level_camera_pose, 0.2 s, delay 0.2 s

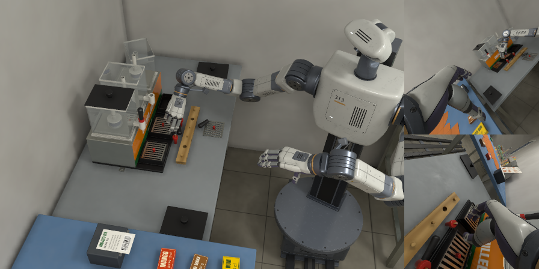R -118 1412 1386, -32 95 0, -6 -2 -100, 37, tips 15 21 124, 23 72 126, 6 73 125, -10 40 66, -21 39 59. L 244 1069 859, -31 93 19, 80 36 -48, 96, tips 15 12 123, 21 -106 124, 4 -106 125, -13 -107 122, -28 -104 102. Base. Camera 1527, 0 73 68, 100 -1 0
R470853596468595500494498400037t500500500i500500500m500500500r500500500l500500500 L561767465469593519580536452096t500500500i500500500m500500500r500500500l500500500 B500500500

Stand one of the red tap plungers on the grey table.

R472859595473596498508500400037t500499500r500500499
